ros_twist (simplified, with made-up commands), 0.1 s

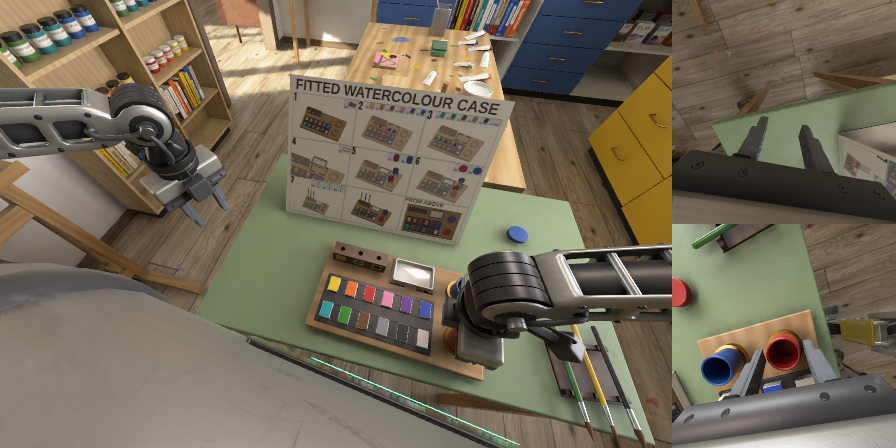R 254 -153 52, 1 -21 -98, -100 -2 0, 53. L 300 360 112, 0 0 -100, 94 -34 0, 44. Base. Head 20 56. Camera 107 24 508, 53 19 -83, 34 -94 0

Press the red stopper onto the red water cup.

right_twist: {linear: {x: 0.018, y: -0.025, z: 0.110}, angular: {x: 0.00, y: 0.01, z: 0.08}}
right_gripper: {position: 0.053}
left_twist: {linear: {x: 0.000, y: 0.000, z: 0.000}, angular: {x: 0.00, y: 0.00, z: 0.00}}
left_gripper: {position: 0.044}
cmd_vel: {linear: {x: 0.000, y: 0.000}, angular: {z: 0.00}}
head: {pan: 0.00, tilt: 0.00}
